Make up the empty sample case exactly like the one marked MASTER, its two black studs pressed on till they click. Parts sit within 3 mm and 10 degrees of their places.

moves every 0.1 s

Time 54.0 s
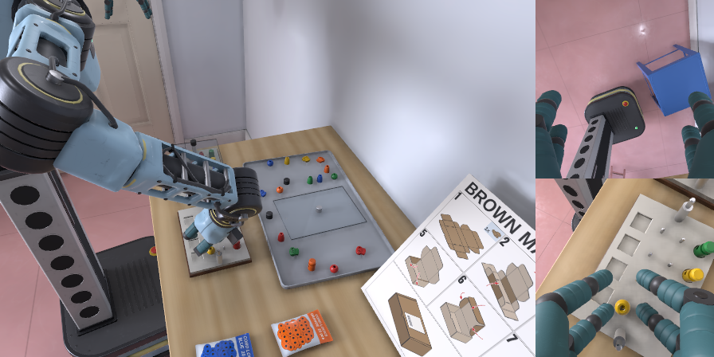C540 R475650380465587535570500571021t519482631i519518631m481519631r481481631e444553334 L389604582500600500600500507112t519566631i519434631m481434631r481566631e321565553

R525471522500516500500
R536478532501519500500
R544487538501521500500
R548493541501522500500
R548497542500522500500
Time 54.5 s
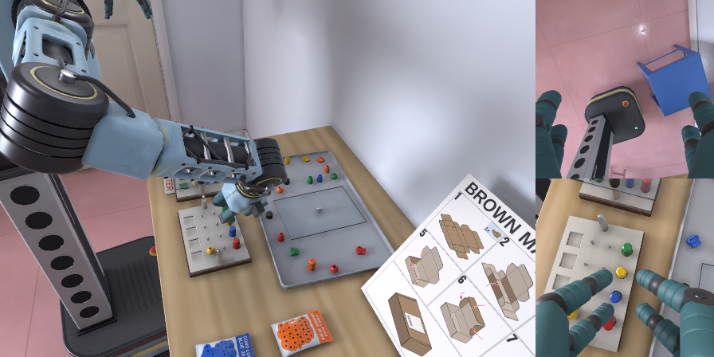C540 R491643394475587543587500549021t519482631i519518631m481519631r481481631e448555336 L389604582500600500600500507112t519566631i519434631m481434631r481566631e321565553

R548499543500522500500
R548499543501522499500
R549500543501522499500
R549500542500523499500
R549500542500523499500
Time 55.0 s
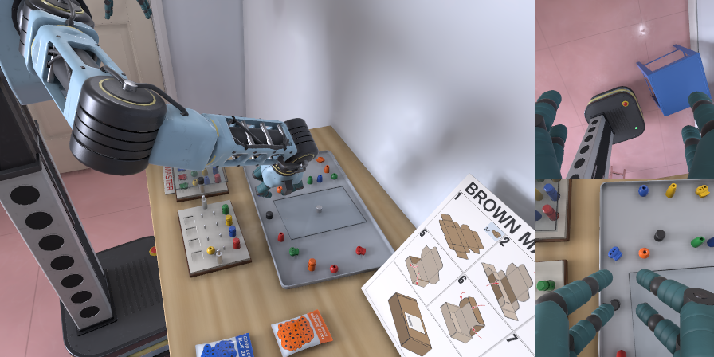C540 R513643412489587549598501520021t519481631i519518631m481519631r481481631e461561343 L389604582500600500600500507112t519566631i519434631m481434631r481566631e321565553

R549499542500523498500e529511525
R549499542500523498500e529510528
R549499542500522499500e531509533
R549500542500522499500e530509536
R550501542500523499500e528510539
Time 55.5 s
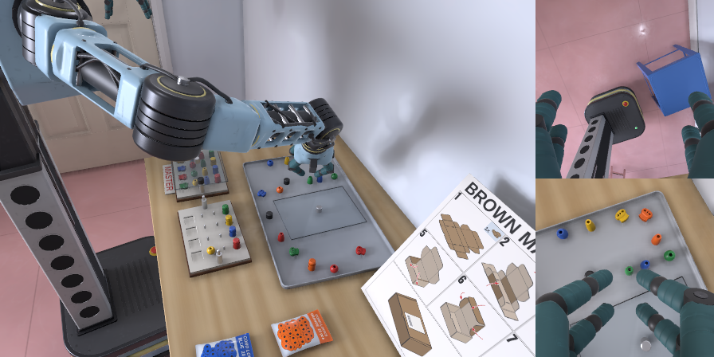C540 R534643429505587549599501488021t519481631i519518631m481519631r481481631e474566356 L389604582500600500600500507112t519566631i519434631m481434631r481566631e321565553

R548503541500523498500e527509542
R545506537500521498500e524509543
R538510532500519498500
R528516523500515498500
R517520514500512499500
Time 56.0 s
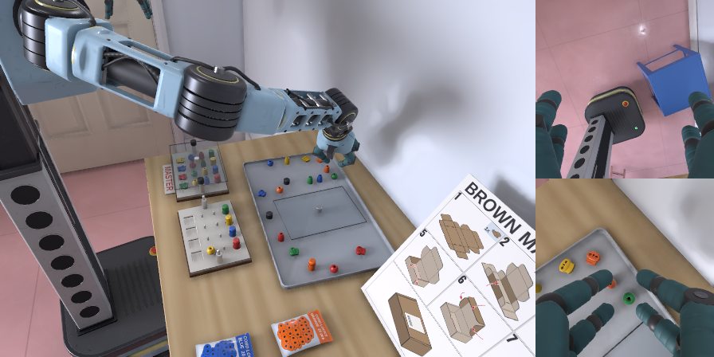C540 R551647443519587546592500462021t519481631i519518631m481519631r481481631e484570373 L389604583500600500600500507112t519566631i519434631m481434631r481566631e321565553

R508517505
R503510501500504499500
R500504499
hold
hold
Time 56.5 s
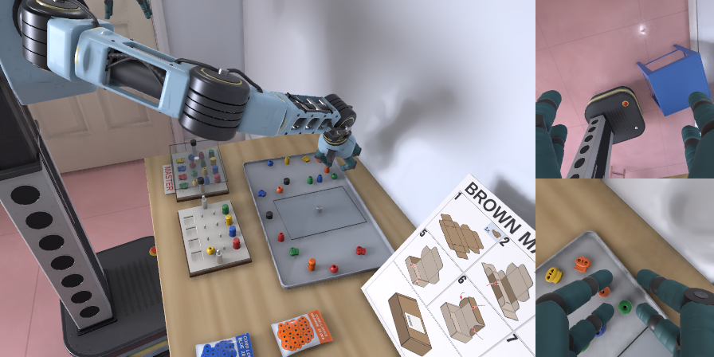C540 R552651444522586545590500457021t519481631i519518631m481519631r481481631e485572376 L389604582500600500600500507112t519566631i519434631m481434631r481566631e321565553

hold
hold
hold
R499499498
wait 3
R499508499t500498500i500502500m500501500r500499500
R499516499
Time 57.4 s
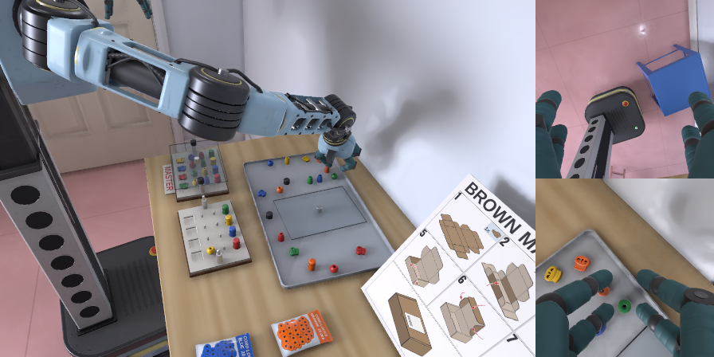C540 R552651444522587545590500457021t519481631i519518631m481519631r481481631e484573376 L389604582500600500600500507112t519566631i519434631m481434631r481566631e321565553

R499521499t500499500
R499519499r500499500
R499512499
R499506499
hold
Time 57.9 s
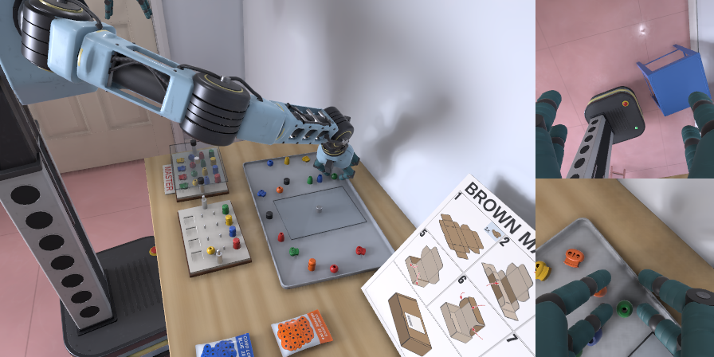C540 R552658444521587545590500457024t519480631i519520631m481520631r481480631e484576378 L389604582500600500600500507112t519566631i519434631m481434631r481566631e321565553

hold
hold
Rt500506500i500494500m500495500r500505500
hold
Rt500506500m500495500r500505500
Rt500506500i500494500m500495500r500505500
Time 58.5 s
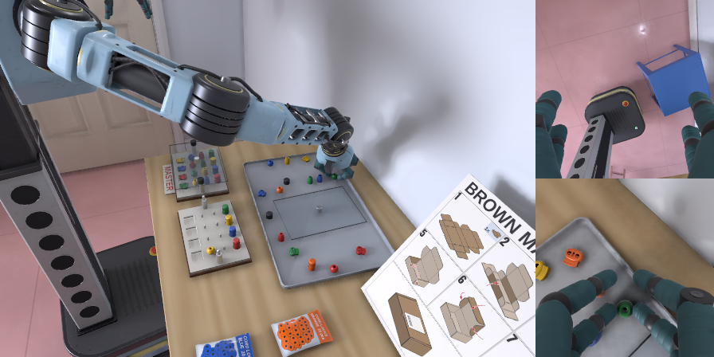C540 R552658444522587545590500457013t519486631i519515631m481515631r481484631e484576379 L389604582500600500600500507112t519566631i519434631m481434631r481566631e321565553

Rt500506500i500494500m500495500r500505500
Rt500506500i500494500m500499500r500500499
Rt500506500i500494500r500500499
Ri500494499m500500499
R500496500t500502499i500497499m500495498r500504499
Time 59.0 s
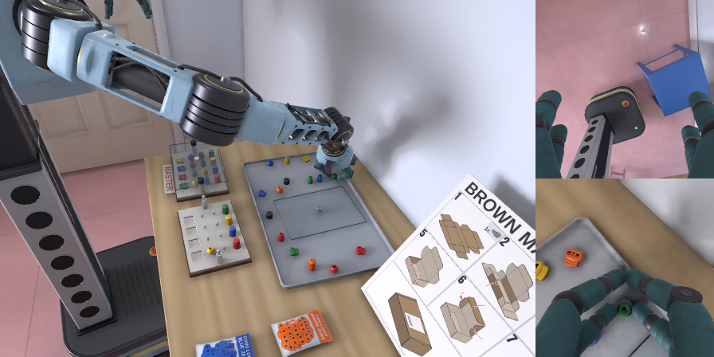C540 R552658444522587545590500457000t519494632i519508631m481515631r481484631e484576379 L389604582500600500600500507112t519566631i519434631m481434631r481566631e321565553

R500489500t500504497i500493496m500490496r500509497
R496479497500499500500t500502498i500496497m500493498r500507498
R489468493500498500500i500497498
R478465484500496500500e491477466
R464471474500494500500e484476456
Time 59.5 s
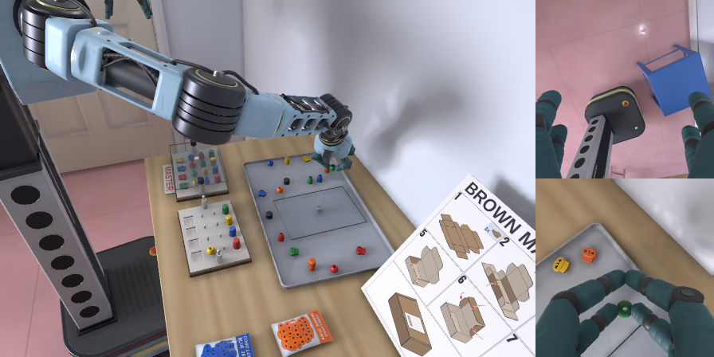C540 R549649442521587545591499459000t519494630i519507630m481514631r481486631e483571372 L389604583500600500600500507112t519566631i519434631m481434631r481566631e321565553

R452482465500492501500
R445491461500492501500
R443496460500492501500
R442498460500492501500
R442499460500492501500
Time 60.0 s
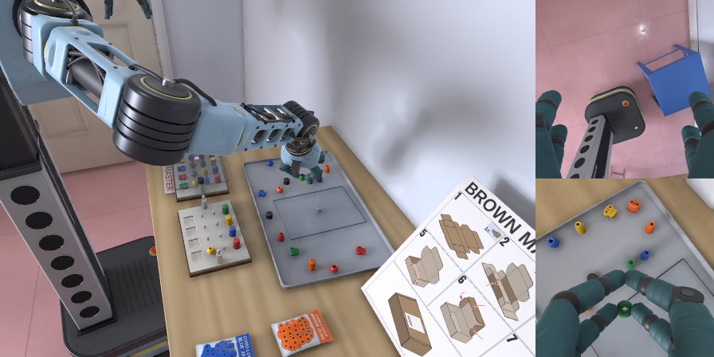C540 R528645427517587547595499468000t519494630i519507630m481514631r481486631e470564351 L389604582500600500600500507112t519566631i519434631m481434631r481566631e321565553

R442500460500491501500
R442500459500491502500
R442500459500492502500
R443500459500492501500
R442501460501492501500
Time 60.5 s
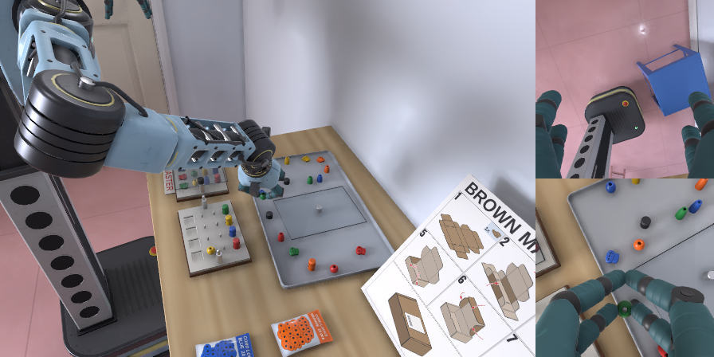C540 R502645408511587548598499480000t519494630i519507630m481514631r481486631e451557337 L389604582500600500600500507112t519566631i519434631m481434631r481566631e321565553

R443501460501492501500e448481481
R443502460500492501500
R446503462500492501500
R449507465500492501500
R459512471500493501500
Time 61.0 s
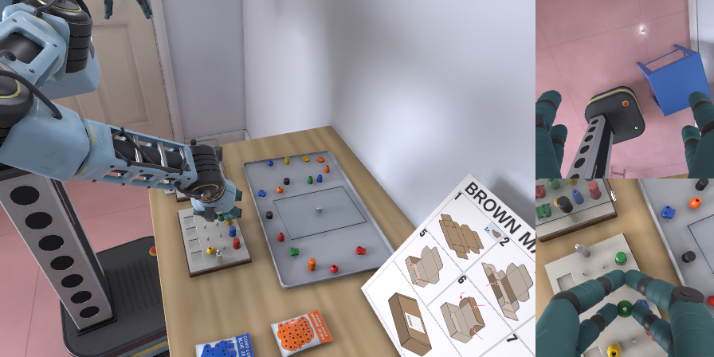C540 R481646394506587550599499490000t519494630i519507630m481514631r481486631e431549332 L389604582500600500600500507112t519566631i519434631m481434631r481566631e321565553

R471519480500495501500
R483519488500497501500
R493513494
R497506497
hold
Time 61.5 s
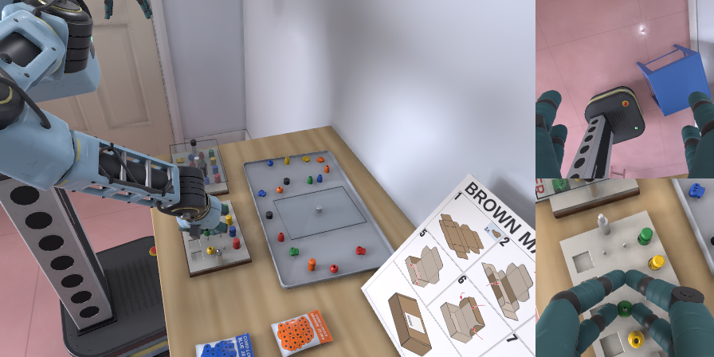C540 R474651389503587550600500495000t519494630i519507630m481514631r481486631e428549331 L389604582500600500600500507112t519566631i519434631m481434631r481566631e321565553

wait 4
R501500500
R501500501
hold
hold
hold
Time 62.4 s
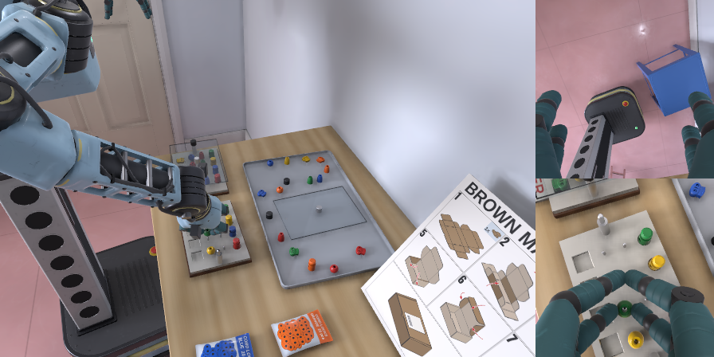C540 R474652389503587550600500495000t519494630i519507630m481514631r481486631e428549331 L389604582500600500600500507112t519566631i519434631m481434631r481566631e321565553

R499502498
R499504497
hold
hold
R499503499
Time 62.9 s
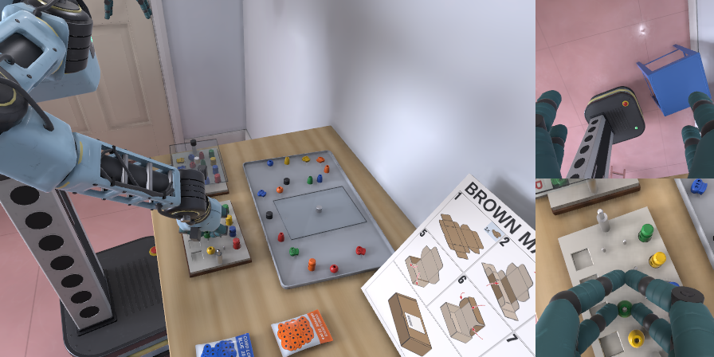C540 R474653388503587550600500495000t519494630i519507630m481514631r481486631e429549331 L389604582500600500600500507112t519566631i519434631m481434631r481566631e321565553

R499506500
R500509500
R500509500
hold
R500503499
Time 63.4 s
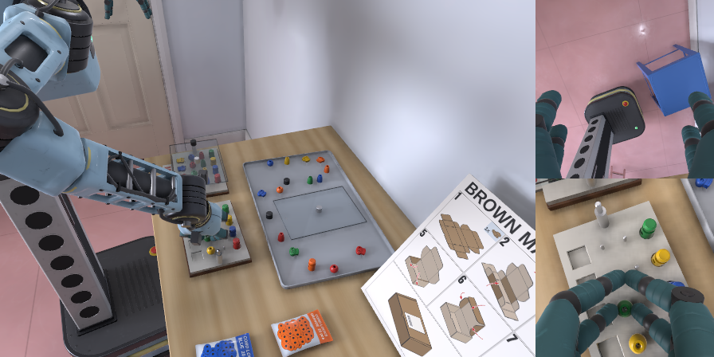C540 R474656388503587550600500495000t519494630i519507630m481514631r481486631e431551332 L389604582500600500600500507112t519566631i519434631m481434631r481566631e321565553

hold
hold
hold
Rr500505499
Rt500498500i500500499m500496499r500503499
Rt500492500i500507500m500501499r500499499
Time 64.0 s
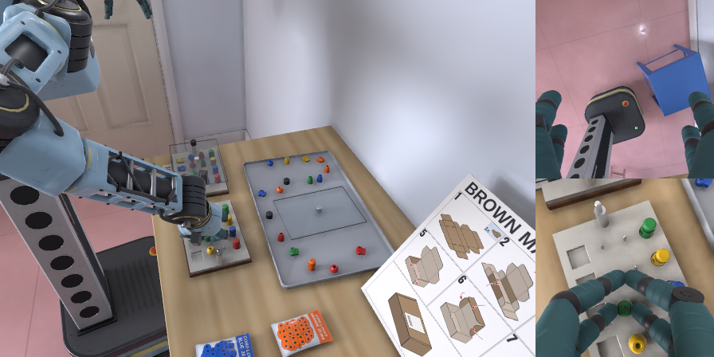C540 R474656388503587550600500495000t519494630i519507630m481513631r481485631e431551332 L389604582500600500600500507112t519566631i519434631m481434631r481566631e321565553

Rt500488501i500511501m500505500r500496500
Rm500505500
hold
Rt500498500
hold
R499499500
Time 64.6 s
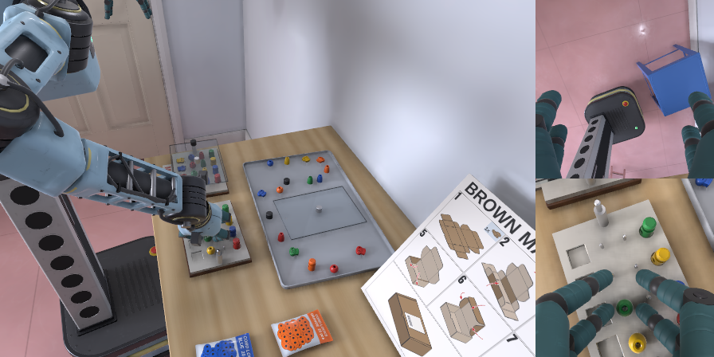C540 R474656388503587550600500495020t519482631i519518631m481519631r481482631e431551332 L389604582500600500600500507112t519566631i519434631m481434631r481566631e321565553

R499493500
R501485500500499500500
R507475498499499500500
R516468496498498500500e486493499
R532471492497498500500e499502500
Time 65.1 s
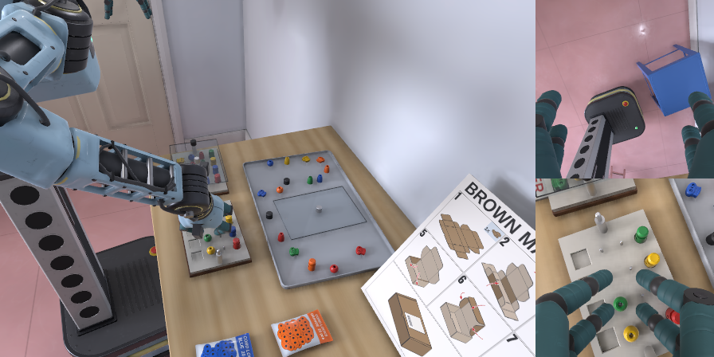C540 R476649387502587549600500496021t519482631i519518631m481519631r481482631e427548331 L389604582500600500600500507112t519566631i519434631m481434631r481566631e321565553

R548479488496497500500
R559488486496497500500
R564494485496497500500
R565498485496497500500
R564499485496497500500
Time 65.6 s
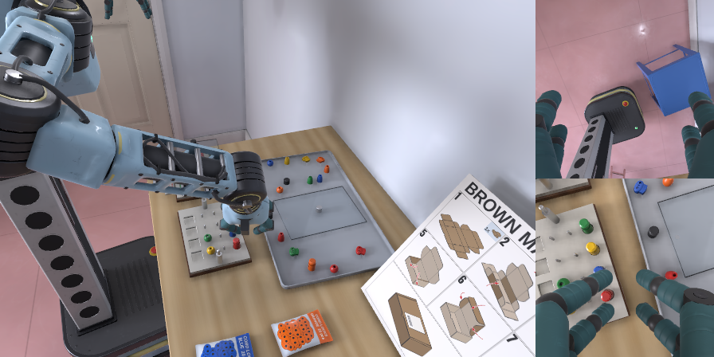C540 R496643382500589545600500500021t519482631i519518631m481519631r481482631e439553333 L389604582500600500600500507112t519566631i519434631m481434631r481566631e321565553

R564499485495497499500
R564500485495497499500
R564502485495497499500
R562504485495497499500
R558507486495497498500
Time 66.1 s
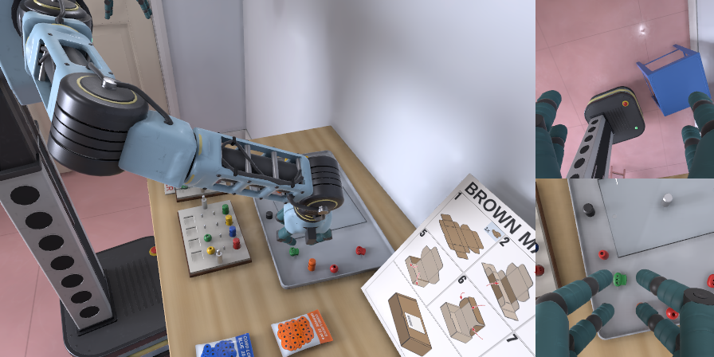C540 R523644375497592539600501505021t519482631i519518631m481519631r481482631e459560342 L389604582500600500600500507112t519566631i519434631m481434631r481566631e321565553

R550511488495498498500
R535517491496498498500
R521521494
R510517497498499499500
R503510498
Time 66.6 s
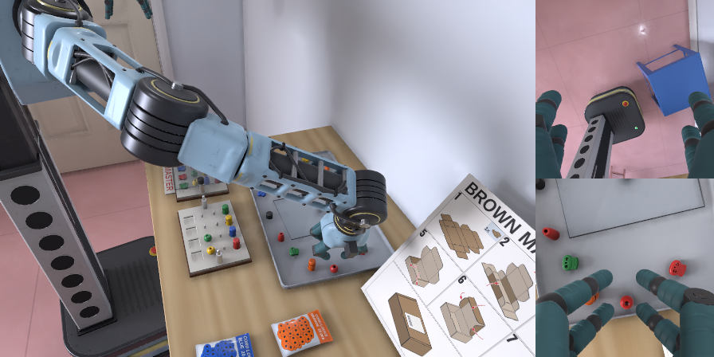C540 R539650371497593535600501508021t519482631i519518631m481519631r481482631e472567354 L389604582500600500600500507112t519566631i519434631m481434631r481566631e321565553

hold
R499501499499500499500
R499500500
hold
hold
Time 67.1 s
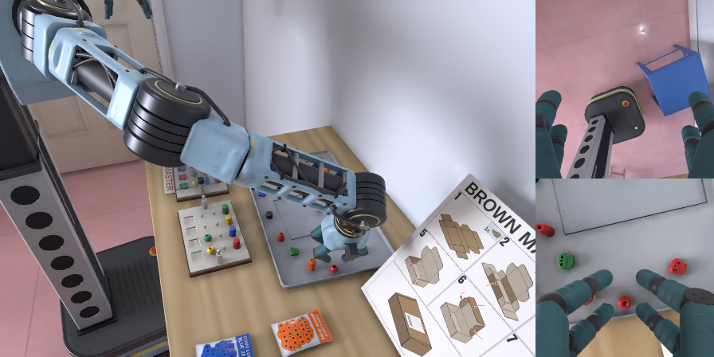C540 R540651371497594534600500508021t519482631i519518631m481519631r481482631e472567354 L389604582500600500600500507112t519566631i519434631m481434631r481566631e321565553

R499508499t500498500i500502500m500501500r500498500
R499516499
R499520500t500499500
R500519500
R499513500
